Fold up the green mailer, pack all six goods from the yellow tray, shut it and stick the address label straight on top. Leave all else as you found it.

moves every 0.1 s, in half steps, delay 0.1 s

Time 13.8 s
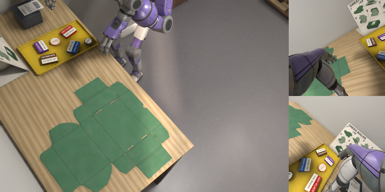C560 R425743514500600500437500422096t515488623i521606624m504606625r487607622e425747585 L488748460500600500563500577096t515512623i521394624m504394625r487393622e549754503

hold
R500510500 L500508500
R500528500502500498500e488518504 L500528500502500498500e508520494
R500544502e472530504 L502546502e510538488
R500550502e462532506 L500550502e510548488
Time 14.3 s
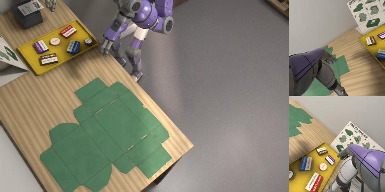C560 R425748514501600501437502422096t515488623i521606624m504606625r487607622e424748586 L489753460501600501563499577096t515512623i521394624m504394625r487393622e550755503

R500546500e462526508 L500546500e512544488
R500536498e468524500 L500538500e508540486
R500530498e474526494 L500530498e504538484
R500516498498500502500e480522488 L498514498498500502500e500528478
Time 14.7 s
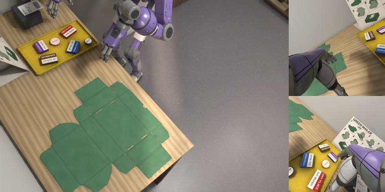C560 R425758514501600501437501422096t515488623i521606624m504606625r487607622e417755587 L489763460501600501563499577096t515512623i521394624m504394625r487393622e553765501

R500504500 L498502500e502512484
L500498500
R500498500
hold
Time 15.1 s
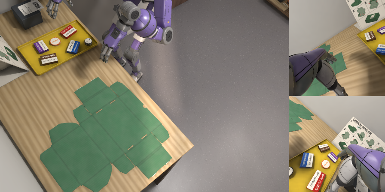C560 R425759514500600500437500422096t515488623i521606624m504606625r487607622e414758585 L488763460500600500563500577096t515512623i521394624m504394625r487393622e553768497

hold
hold
B501502500
B501505501
B502508501
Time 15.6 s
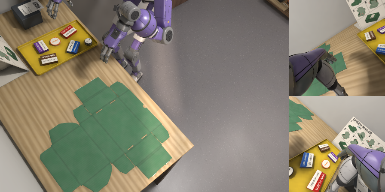C560 R425759514500600500437500422096t515488623i521606624m504606625r487607622e414758585 L489764460500600500563500577096t515512623i521394624m504394625r487393622e553768497

B503510501
B504513501
B504516502
B505518503
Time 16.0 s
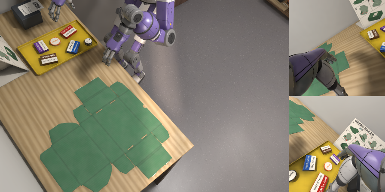C560 R428759509500600500437500422096t515488623i521606624m504606625r487607622e417758581 L492764456500600500563500578096t515512623i521394624m504394625r487393622e556768494

L502500498 B505520503
B506522503
B507525503
B507528503
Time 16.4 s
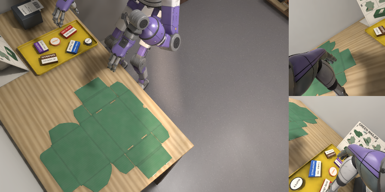C560 R435759500500600500438500422096t515488623i521606624m504606625r487607622e422758573 L499764447500600500562500578096t515512623i521394624m504394625r487393622e562768487

B508529503
B508530504
B509533504
B509534504
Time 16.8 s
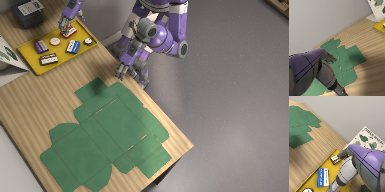C560 R444759488500600500439500421096t515488623i521606624m504606625r487607622e430758561 L508764436500600500561500579096t515512623i521394624m504394625r487393622e571768477

B509535504
B510536505
B510538505
B510538505
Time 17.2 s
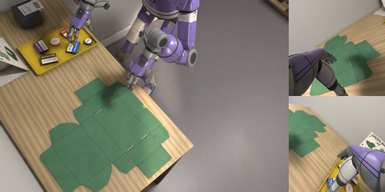C560 R454759474500600500440500420096t515488623i521606624m504606625r487607622e440758547 L520764423500600500560500580096t515512623i521394624m504394625r487393622e582768464

B511539505
B511539505
B510539505
B510540505
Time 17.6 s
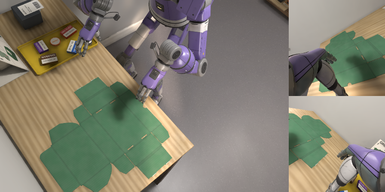C560 R467759459500600500441500419096t515488623i521606624m504606625r487607622e451758531 L533764408500600500559500581096t515512623i521394624m504394625r487393622e594768451

B511539505
B511538505
B510539505
B510538504
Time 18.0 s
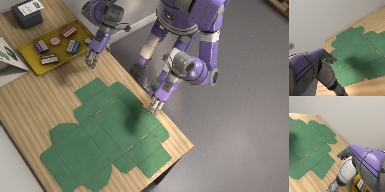C560 R479759444500600500442500418096t515488623i521606624m504606625r487607622e462758516 L546764394500600500558500582096t515512623i521394624m504394625r487393622e606768438

B510536504
B510536504
B509534504
B508533504
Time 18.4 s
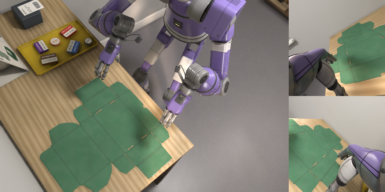C560 R491759430500600500443500418096t515488623i521606624m504606625r487607622e473758501 L559764381500600500557500582096t515512623i521394624m504394625r487393622e618768425

B508530504
B508529504
B508528504
B507526503
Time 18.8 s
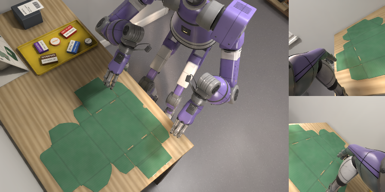C560 R501759418500600500444500417096t515488623i521606624m504606625r487607622e482758490 L569764371500600500556500583096t515512623i521394624m504394625r487393622e629768415

B506523503
B505520503
B505518502
B504516502
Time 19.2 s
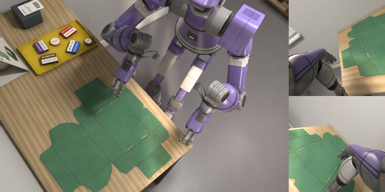C560 R508759410500600500445500416096t515488623i521606624m504606625r487607622e490758480 L577764363500600500555500584096t515512623i521394624m504394625r487393622e637768408

B504513502
B503510501
B502507501
B501505501
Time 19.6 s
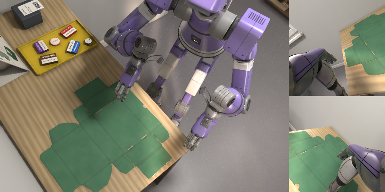C560 R512759405500600500446500416096t515488623i521606624m504606625r487607622e494758475 L581764358500600500555500584096t515512623i521394624m504394625r487393622e641768403

hold
hold
hold
R458520508502506498500t500504501i500496501m500496500r500496500e470484540 L462516480502506498500t500496501i500504501m500504500r500505500
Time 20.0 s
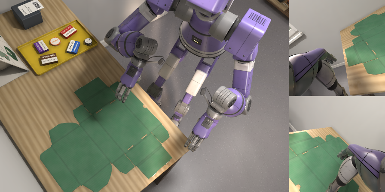C560 R513759405500600500446500416096t515488623i521606624m504606625r487607622e495758474 L582764358500600500555500584096t515512623i521394624m504394625r487393622e642768402

R416540516504512496500t500510501i500490501m500490500r500490500e458478572 L426532458504512496500t500490501i500510501m500510500r500510500
R396548520506514494500t500511501i500488501m500488500r500488500e468486578 L408538452506514494500t500489501i500512501m500512500r500512500
R400544518504514494500t500513500i500488500m500488500r500488500e482490566 L410538454506514496500t500487500i500512500m500512500r500512500
R402544518504514496500t500512500i500489500m500488500r500488500 L410538452504514496500t500488500i500511500m500512500r500512500
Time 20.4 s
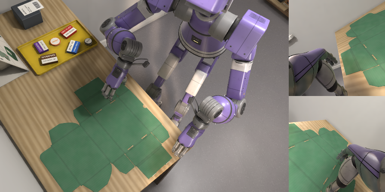C560 R496767408503600504439505421082t515498624i521594626m504596625r488596622e488755486 L567770350504600504561495579082t515502624i521406626m504404625r488404622e633767397

R404546520504514496500t500505500i500500499m500497500r500494500 L412536452504514496500t500495500i500500499m500503500r500506500
R402546520506514496500t500511500i500494500m500496500r500493500 L412536452504514498500t500488500i500506500m500504500r500507500
R402544518506514496500t500503500i500498500m500498500r500498500 L412538454504512498500t500497500i500502500m500502500r500502500
R408546516504514496500t500503500i500494500m500495500r500497500 L416540456504512496500t500497500i500506500m500505500r500503500
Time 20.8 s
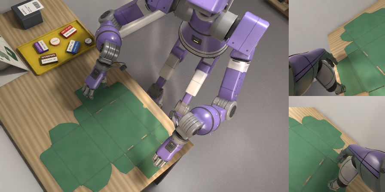C560 R474777412508599508431511428063t515510624i521587625m504588625r488586622e486753496 L548778339508599508569489572062t515490625i521413625m504412625r488414622e618761391

R418550514502512498500t500503500m500499500 L424542460502512498500t500496500i500503500m500502500e446456474
R440554508502508500500t501517498i500491499m500496499 L446548468500508500500t501483498i500510499m500504499e464466482
R466552500t500499500i500499500m500498500r500499500 L470550480t500498500i500502500m500501500r500501500e478486496
R486534496t500495500 L486534490t500506500i500499500m500502500e488498502
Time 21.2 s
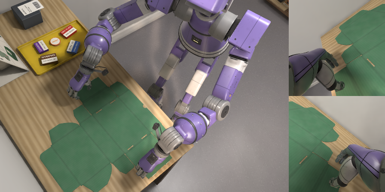C560 R459788414511599509427514434048t516519624i521580625m504584625r488584622e485752499 L534788331511599510573485566046t516480624i521421625m504416625r488416622e606752386

R498512498 L496512498
L500502500500500500500
R502500500500500500500t500499500 Lt500502500i500499500
hold
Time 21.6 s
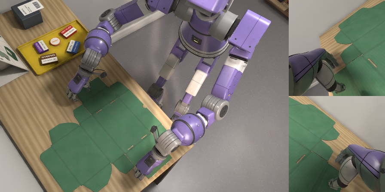C560 R458791414510599509426514434057t515511624i521582625m504583625r488584622e486753499 L533791330511599510573486566057t515489624i521418625m504417625r488416622e604752386

R500502500 L500502502
R502510504 L500512504
R504520506 L502522506
R504522506 L504522506
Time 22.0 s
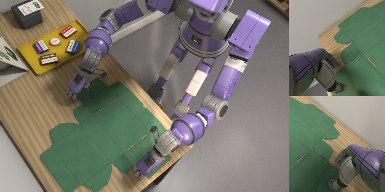C560 R458793414510599509427514434057t515511624i521582625m504583625r488584622e487753499 L533793331511599510573486566057t515489624i521417625m504417625r488416622e604752387

R504518504 L504518502
R502510502 L502510500
Lm500499500
hold
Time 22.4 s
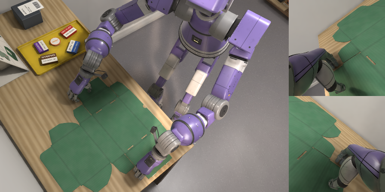C560 R459795415510599509426513434057t515511624i521582625m504583625r488584622e487754500 L533795331510599509573487567057t515489624i521418625m504418625r488416622e605753388

hold
R508504508i500501500 L510506508i500499501
R518504516 L518506518
R528504524 L528506526
R534504528m500499500 L534508530502502498500
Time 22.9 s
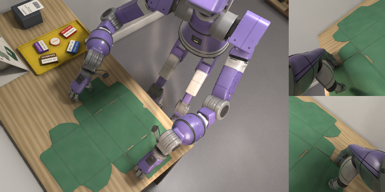C560 R460795416510599509426513434058t515511624i521584625m504583625r488584622e488754502 L535795333509599509573487567059t515489624i521414626m504417625r488416622e607755389

R536504532i500499501 L538508532i500503500
R538504534 L542508534i500504500
R540504534 L540508534
R538506532i500497500 L538506532i500504500m500501501
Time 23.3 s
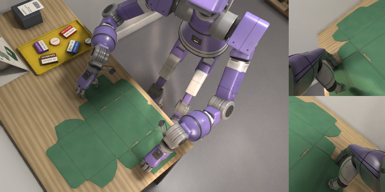C560 R467795423509599508426512433059t515511624i521585626m504583625r488584622e489754510 L542795339509599508574488566059t515490624i521415626m504416625r488416622e616761392

R528506526e500492526 L530506526
R524506520i500496500 L524506520i500504499
R514504512 L514506512
R506504506i500496500
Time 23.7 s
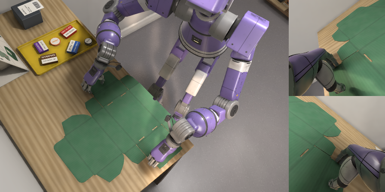C560 R474795428509599508426512434058t515511624i521584626m504583625r488584622e490753516 L548795345509599508574488566057t515490624i521417625m504417626r488416622e623765395

Lm500501500
Li500500501
R502500500 L502502502i500499501
R498476498i500497499 L498478498
R494452496 L494454494i500499500
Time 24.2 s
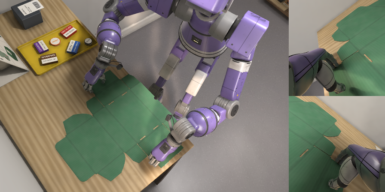C560 R474795429510599509426513434057t515511624i521582626m504582625r488584622e490753516 L549795346510599509574487566057t515490624i521419625m504417625r488416622e623765395

R494462496i500501500 L496460494i500499500
R498486498i500503500 Lm500499500
L500498500
Ri500501500
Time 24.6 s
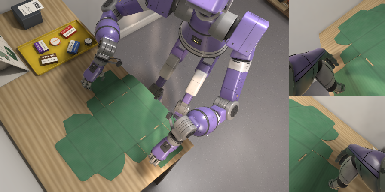C560 R473788428510599509426514434057t515511624i521582625m504582625r488584622e488751515 L548788345510599509574486566057t515490624i521418626m504418626r488416622e621762392

hold
Rt500498500i499504501m500496499r500499500
Rt500491501i498511501m500482489r500484495
Rt500483500i496518500m501468472r501463477
Rt500481499i495516499m502467460r502460457
